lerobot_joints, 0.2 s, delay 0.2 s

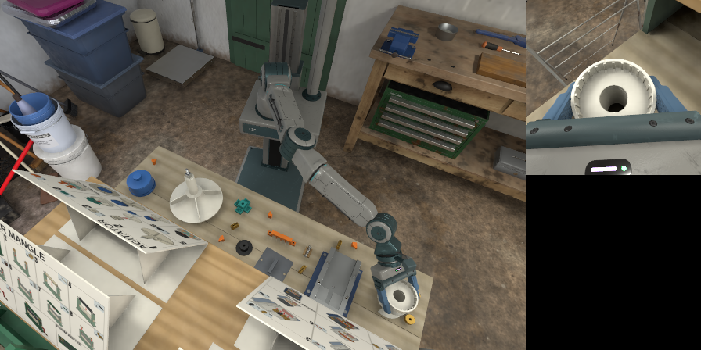R joints -18 86 75 43 74 -37 39, 759 540 82, 62 46 -63, 60 -80 0, 90. Torso joints 494. Camera 1050 193 956, -57 -13 -81, -25 97 2
{"j1.pos": -17.8, "j2.pos": 86.2, "j3.pos": 74.9, "j4.pos": 42.9, "j5.pos": 74.4, "j6.pos": -37.4, "j7.pos": 38.6, "grip.pos": 82, "t1.pos": 493.8}

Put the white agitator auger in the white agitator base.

{"j1.pos": -17.6, "j2.pos": 84.6, "j3.pos": 75.5, "j4.pos": 43.4, "j5.pos": 75.5, "j6.pos": -38.8, "j7.pos": 37.9, "grip.pos": 73, "t1.pos": 494.0}
